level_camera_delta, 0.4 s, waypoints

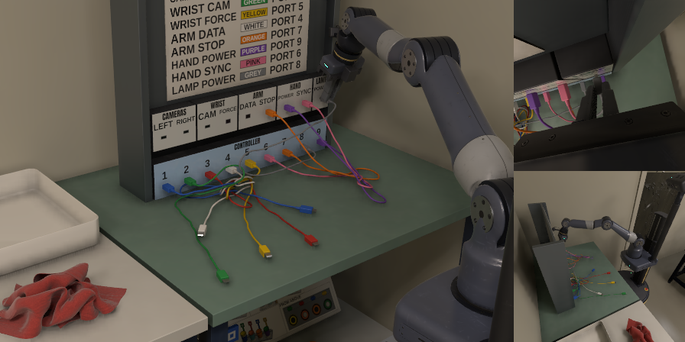R 198 629 1910, -25 92 31, 78 0 62, 12. Base. Camera 795, 1 40 91, 100 -2 0

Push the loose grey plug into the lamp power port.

R493500508501500501488 B500500500
